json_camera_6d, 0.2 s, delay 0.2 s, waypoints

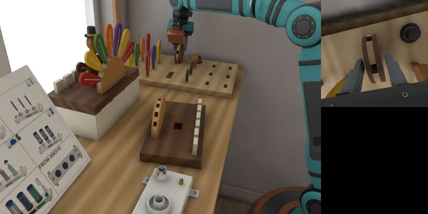R 90 -276 1358, 1 78 62, 96 17 -24, 38. Base. Camera 554, 3 -86 -51
{"arm": {"position": [0.090, -0.276, 1.358], "rotation": [0.295, -0.597, 0.746, 0.955, 0.173, -0.240], "gripper": 0.038}, "base": [0.000, 0.000, 0.000]}

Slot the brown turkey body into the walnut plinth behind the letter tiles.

{"arm": {"position": [0.090, -0.296, 1.345], "rotation": [0.295, -0.596, 0.746, 0.955, 0.173, -0.240], "gripper": 0.000}, "base": [0.000, 0.000, 0.001]}
